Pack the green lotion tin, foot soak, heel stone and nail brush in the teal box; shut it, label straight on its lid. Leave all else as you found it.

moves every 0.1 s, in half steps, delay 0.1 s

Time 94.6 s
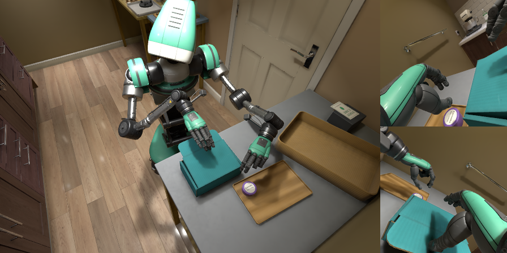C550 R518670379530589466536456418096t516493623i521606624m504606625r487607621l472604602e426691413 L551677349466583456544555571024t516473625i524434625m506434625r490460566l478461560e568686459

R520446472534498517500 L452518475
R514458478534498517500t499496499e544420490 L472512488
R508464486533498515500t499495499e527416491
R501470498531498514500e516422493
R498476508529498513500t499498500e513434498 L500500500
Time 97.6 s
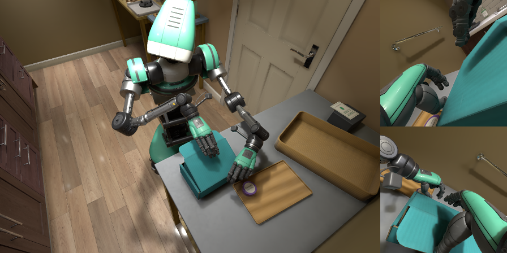C550 R522674373527593473539464415096t509476617i521606624m504606625r487607621l472604602e422678409 L541689344467583456544555571019t508469623i524434625m506434625r490460566l478461560e563692459

R526510455467504485500t508519504 Lt511511502
R519500462475502487500t506509502 Lt510511501
R515498476484502492500t504501500 Lt509511501
Rt502496499
R499498506500500500500t501493499
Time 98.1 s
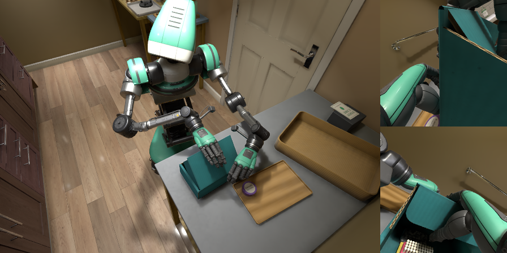C550 R528677362536580453532442425086t518506627i521606624m504606625r487607621l472604602e422683410 L542688344467583456544555571023t516472624i524434625m506434625r490460566l478461560e563691459

R487494525508500502500t500491498 Lt507510501
R478486543517500506500t499491498 Lt506510501
R471478559526498511500t498492498 Lt505509501
R469468561531498514500t499494498e501464491 Lt503506501
R471458555534498517500t499496499 Lt502504501
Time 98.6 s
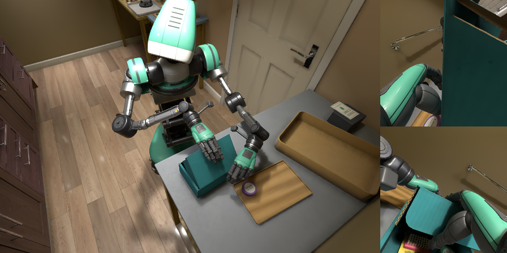C550 R524675369533586461534450420096t517491624i521606624m504606625r487607621l472604602e421681410 L541689345467583456544555571028t519477625i524434625m506434625r490460566l478461560e563692459

R481448538532498517500 Lt501502500
R493442515525496513500t499499500 Lt499500500
R505444491 Lt499499500
R512452477500500500500 Lt499498500
R512468477492500498500 Lt499497500
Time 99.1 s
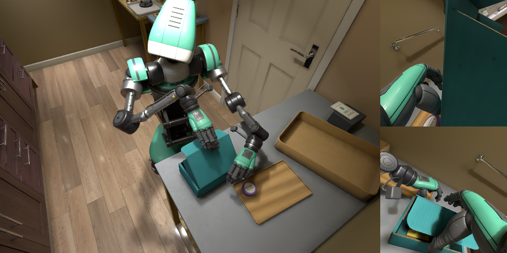C550 R521663376523595481540473413096t515487623i521606624m504606625r487607621l472604602e426671408 L541690345467583456544555571029t518478625i524434625m506434625r490460566l478461560e563692459

R506484487 Lt499497499
Lt499497499
Lt498498499
R500500500
R499498497t500504501i500498501m500497500r500497500l500498501 Lt499499500
R499484490498492499500t500510501i500492501m500492500r500491500l500494503
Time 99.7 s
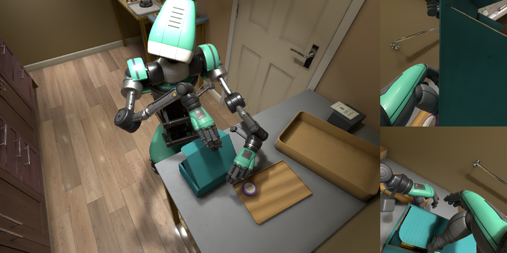C550 R522659373524594478540470414096t515488623i521606624m504606625r487607621l472604602e428668407 L541690345467583456543555571024t515473624i524434625m506434625r490460566l478461560e563693460

R499472483497486498500t499514501i500489501m500488500r500488500l500492504
R497480486497488498500t499512501i500491500m500488500r500488500
R497500498i500494499m500490500r500495500l500495502
R496514507i500499499m500495500r500495500l500494502
R498518508t500501498i500497500m500497500
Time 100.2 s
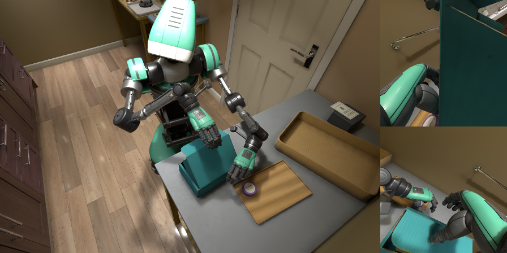C550 R522656371527594478546468417073t515504626i521592626m504591625r488592621l472595607e427668407 L541690345467583456543555571024t515473624i524434625m506434625r490460566l478461560e563693460

R498524508t500500499i500497500
R496530507i500499500
R495534509t501510500i500494500m500497500
R495536509t500503500i500500499m500499500e477520502
R495540511t500499500i500500499m500501500e476520504
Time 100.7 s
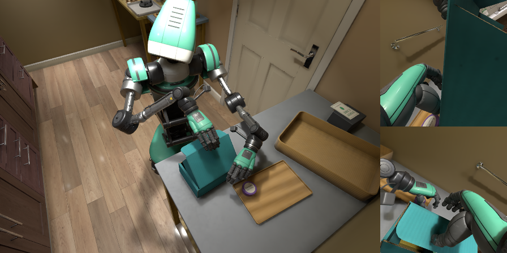C550 R521662373527594478546468417067t515506624i521588626m504588625r488589621l472591608e424672408 L541690345467583456543555571024t515473624i524434625m506434625r490460566l478461560e563693460

R494542510498500499500i500502500
R499540502t500497500
R506538490t500498500
R516528474
R520522468503500502500
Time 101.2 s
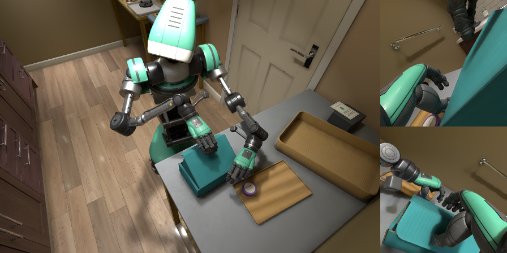C550 R520672374528593478545467417070t515503624i521588625m504588625r488589621l472591608e420677409 L541690345467583456543555571024t515473624i524434625m506434625r490460566l478461560e563693460

R514526478507498504500t500503500
R507534493511498505500
R499538502509500505500t501505500
R498536503507500504500t501506500
R498524503507500504500
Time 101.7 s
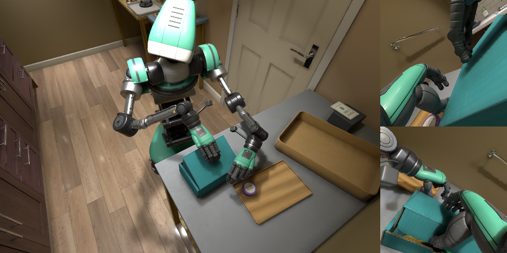C550 R523680370524596484547474416072t515502624i521588625m504588625r488589621l472591608e423679409 L541690345467583456543555571023t515472624i524434625m506434625r490460566l478461560e563693460

R498512503509500505500t501506501
R499506502507500504500t501506501m500498500
R500506500t501506501
Ri500499500m500499500r500498500l500499501 Lt500501500
Rt500510500i500496500m500498500r500495500l500496501
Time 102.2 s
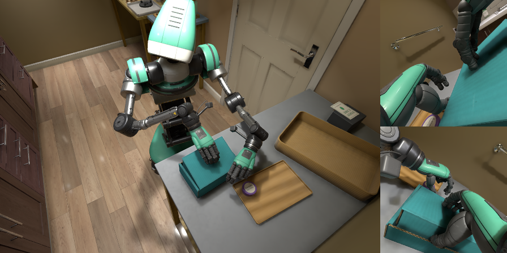C550 R522683371522597488548478415072t515503624i521588625m504591625r488589621l472591608e423680409 L541690345467583456543555571023t515472624i524434625m506434625r490460566l478461560e563693460

Rt500509500r500499500
R499506502505500503500
R496510507511500505500m500498501r500499500
R494516513513498506500
R491520518510498506500t500508500i500497500m500495501l500499500
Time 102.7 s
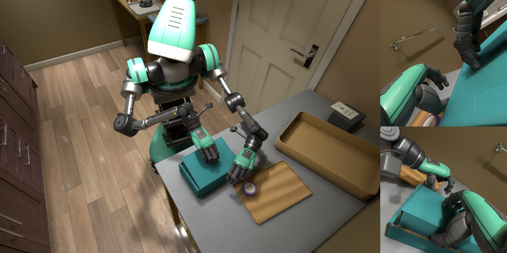C550 R522683371520597490548481415068t515506624i521586625m504592625r488589621l472587609e424679409 L541690345467583456543555571024t515473624i524434625m506434625r490460566l478461560e563693460

R491524518509500505500t501509500i500497500 L500500500
R491526515t501507500
R494526510t500504500l500499500e487508502
R496530507t500501500r500499500l500498500e490506501
R498528503t500499500i500501500
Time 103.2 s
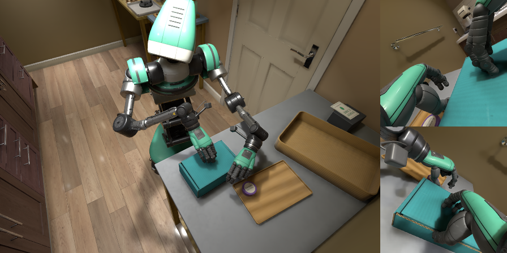C550 R520687375518598493549485414063t515512624i521583625m505596625r488588621l472585609e422681410 L541690345467583456543555571024t515473624i524434625m506434625r490460566l478461560e563693460

hold
R499512502t500499500
R499500502t500497500i500504500r500501500l500502500
R498484503l500507499
R496466507t500496500i500503500m499493500l501506500
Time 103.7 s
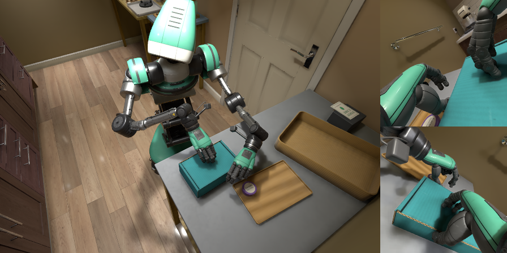C550 R520688375518598493549485414065t515510624i521585625m505595625r488587621l472584609e421681410 L541690345467583456543555571024t515473624i524434625m506434625r490460566l478461560e563693459

R498460508t500497500r500501500
R499474506i500501500
Rm500501500l500501500
hold
L500500500
